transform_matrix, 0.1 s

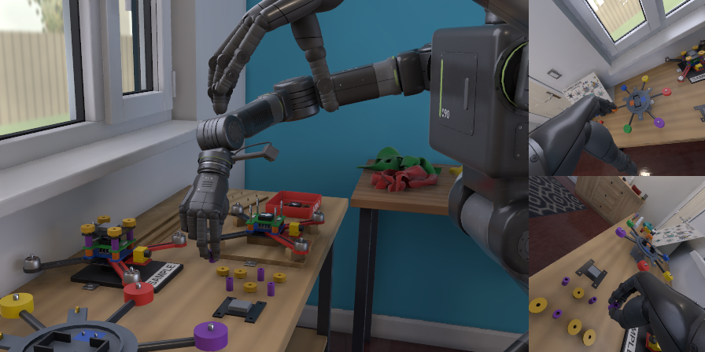R 522 33 829, 0 0 -100, 27 96 0, 3, tips 14 38 124, 24 55 126, 6 56 125, -10 40 60, -21 40 54. L 449 387 1135, 0 0 -100, -100 0 0, 96, tips 15 12 123, 21 -106 124, 4 -106 125, -13 -107 122, -28 -104 102. Camera 509 978 1194, -8 -97 -23, -100 8 2
right matrix: -0.963 0.270 0.001 0.522 0.270 0.963 -0.001 0.033 -0.001 0.000 -1.000 0.829; gripper: 0.003; thumb: 0.014 0.038 0.124; index: 0.024 0.055 0.126; middle: 0.006 0.056 0.125; ring: -0.010 0.040 0.060; little: -0.021 0.040 0.054
left matrix: 0.001 -1.000 -0.002 0.449 -1.000 -0.001 -0.001 0.387 0.001 0.002 -1.000 1.135; gripper: 0.096; thumb: 0.015 0.012 0.123; index: 0.021 -0.106 0.124; middle: 0.004 -0.106 0.125; ring: -0.013 -0.107 0.122; little: -0.028 -0.104 0.102

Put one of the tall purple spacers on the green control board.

right matrix: -0.995 0.099 0.000 0.506 0.099 0.995 -0.004 -0.005 0.000 -0.004 -1.000 0.865; gripper: 0.000; thumb: 0.016 0.051 0.120; index: 0.022 0.047 0.123; middle: 0.005 0.050 0.122; ring: -0.010 0.041 0.058; little: -0.021 0.040 0.053
left matrix: 0.001 -1.000 -0.002 0.450 -1.000 -0.001 -0.001 0.386 0.001 0.002 -1.000 1.136
